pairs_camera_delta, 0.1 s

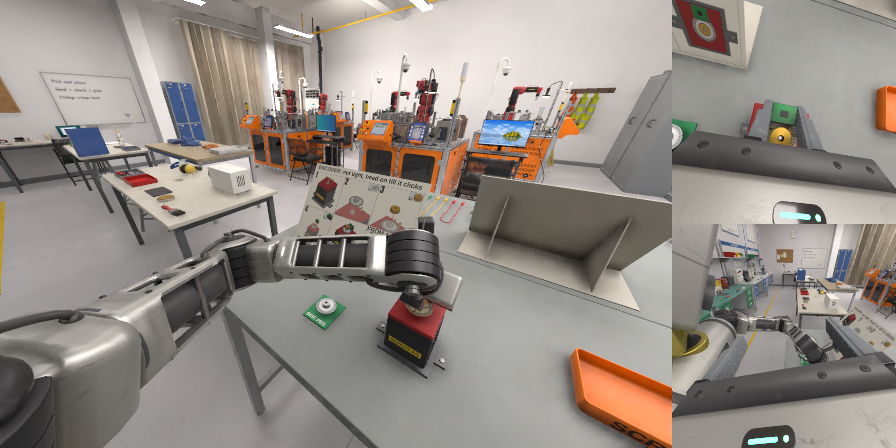R 204 -22 54, -83 -19 52, 52 -59 61, 110. L 177 134 444, 40 44 80, 79 28 -55, 31. Base. Camera 1304, 0 -88 -47

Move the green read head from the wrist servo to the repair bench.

R: position x=+0 y=+0 z=+0 | L: position x=+0 y=-9 z=-5 rotation rx=+0.1 ry=+0.0 rz=-0.1 grip=-10
